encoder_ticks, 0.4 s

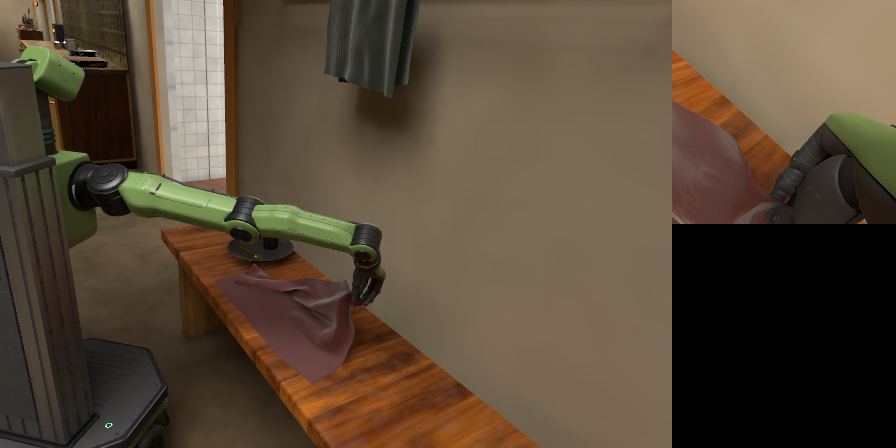R joints -59 88 8 78 117, 167 -778 161, -3 24 -97, 89 -43 -14, 0, tips 17 39 124, 21 54 126, 3 53 125, -13 48 122. Torso joints 313. Camera -913 -887 796, 92 15 -37, 19 -98 7
1376,3051,2138,2940,3383,0,17,39,124,21,54,126,3,53,125,-13,48,122,313

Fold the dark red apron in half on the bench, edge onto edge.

1369,2994,2105,3060,3414,0,16,46,121,20,48,123,4,50,123,-13,48,122,313
